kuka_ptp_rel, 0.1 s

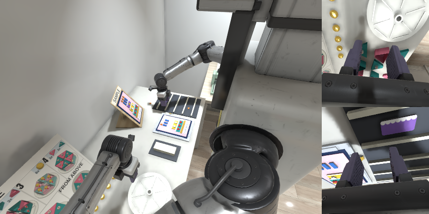R joints 62 61 -94 95 79 -72 33, 440 -387 58, -17 -1 -99, 6 -100 0, 47. L joints 71 52 -92 133 69 -85 -4, 354 193 184, 0 0 -100, -100 -6 0, 44. Torso joints 587. Base. Camera 111 383 763, 32 -67 -67, -92 -40 -4

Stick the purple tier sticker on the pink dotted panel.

R: PTP_REL {A1 0.32, A2 -1.17, A3 0.08, A4 -4.24, A5 2.24, A6 -2.93, A7 -3.37}
R: GRIP(69.5)
L: PTP_REL {A1 -0.02, A2 -0.04, A3 -0.01, A4 0.01, A5 -0.02, A6 0.01, A7 0.06}
